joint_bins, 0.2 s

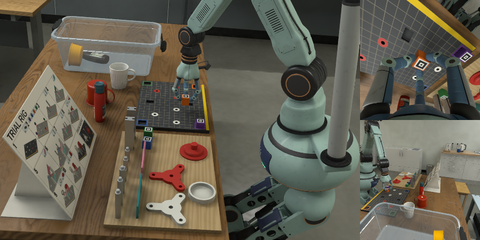R joints 34 21 119 12 32 -134, 324 -231 75, 0 1 -100, -2 100 1, 27, tips 0 -17 146, 20 11 146, -21 11 146. Torso joints 204. Base. Camera 416 1236 862, -5 -85 -52, -100 0 8

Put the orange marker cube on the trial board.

149 136 116 131 135 106 21 128 128 128 128 128 128 128 128 128 128 128 128 128
